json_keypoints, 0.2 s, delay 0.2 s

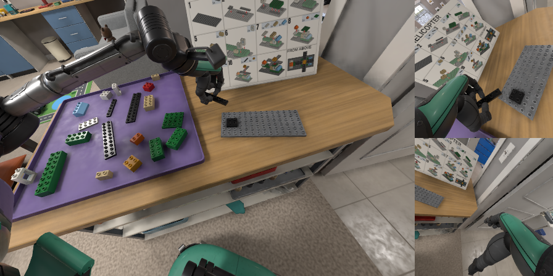R 390 -303 278, 0 0 -100, 100 -1 0, 96, tips 15 -12 123, 21 106 124, 4 106 125, -13 107 122, -28 104 102. L 558 174 66, -1 0 -100, -96 26 1, 4, tips 18 -32 107, 18 -59 108, 7 -45 62, -10 -42 56, -22 -41 51. Base. Camera 233 32 347, 53 30 -79, 34 -93 -13
{"right": {"points": [390.0, -302.8, 398.3, 331.8, -301.9, 278.4, 447.8, -303.3, 278.2], "thumb": [15.0, -12.0, 123.1], "index": [21.1, 105.7, 124.2], "middle": [3.9, 106.3, 125.3], "ring": [-12.5, 106.7, 121.6], "little": [-28.2, 104.4, 102.2]}, "left": {"points": [560.0, 174.7, 186.3, 546.7, 177.6, 66.5, 570.1, 171.2, 66.2], "thumb": [18.2, -32.5, 106.9], "index": [18.2, -58.5, 107.8], "middle": [6.6, -44.9, 62.5], "ring": [-10.4, -42.3, 56.3], "little": [-21.6, -41.0, 51.4]}, "base": [0.0, 0.0, 0.000]}

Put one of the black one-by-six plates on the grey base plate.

{"right": {"points": [390.3, -302.8, 398.0, 332.2, -301.9, 278.0, 448.1, -303.2, 277.9]}, "left": {"points": [573.4, 71.7, 174.9, 561.7, 71.2, 55.1, 581.7, 71.5, 54.8], "thumb": [18.6, -42.4, 101.1], "index": [20.3, -48.0, 102.3], "middle": [6.6, -45.0, 62.4], "ring": [-10.7, -42.5, 56.1], "little": [-20.7, -40.2, 52.1]}, "base": [0.0, 0.1, 0.000]}
